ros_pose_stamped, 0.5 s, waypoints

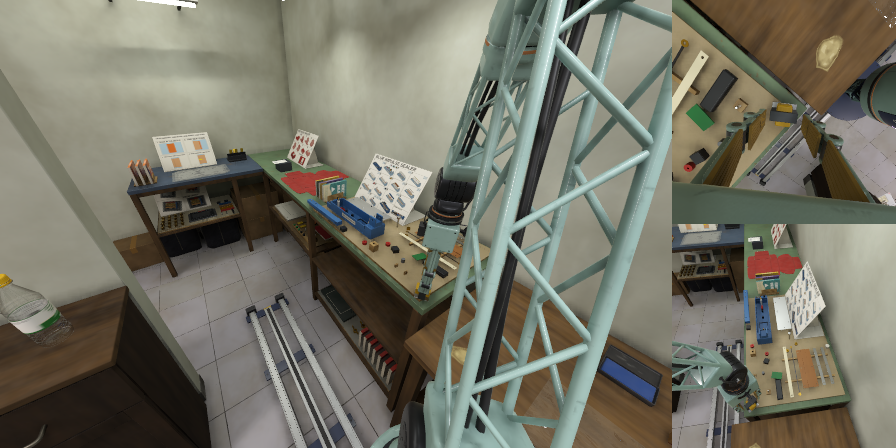R 359 -390 86, 0 1 -100, -54 84 1, 72. Base. Camera 56 162 648, 72 -45 -53, -53 -85 0
pose: {position: {x: 0.3589, y: -0.3904, z: 0.0863}, orientation: {x: -0.280, y: 0.960, z: 0.004, w: 0.002}}
gripper: {position: 0.0715}
base: {forward: 0.0000, left: 0.0000, turn_left: 0.000}

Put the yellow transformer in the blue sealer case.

pose: {position: {x: 0.3593, y: -0.3912, z: 0.0582}, orientation: {x: -0.284, y: 0.959, z: 0.001, w: 0.000}}
